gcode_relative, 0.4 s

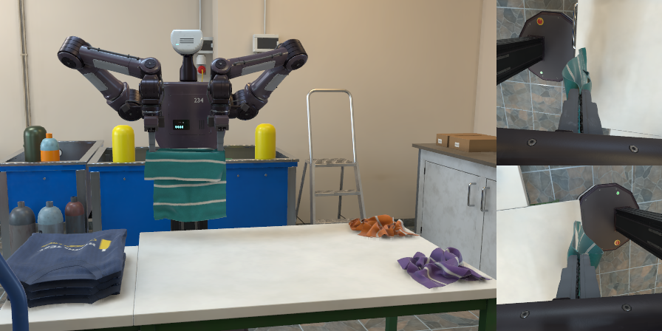R 320 -143 1117, -13 0 -99, -99 1 13, 2. L 321 97 1117, -13 0 -99, 99 0 -13, 2. Base. Camera 2176 -100 1349, -97 16 -16, 16 99 0

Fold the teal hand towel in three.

T1 G91 G1 X0.8 Y0.8 Z0.3 A0.0 B0.0 C0.0 S0.0
T2 G91 G1 X0.3 Y0.1 Z-0.1 A0.0 B0.0 C0.0 S0.0
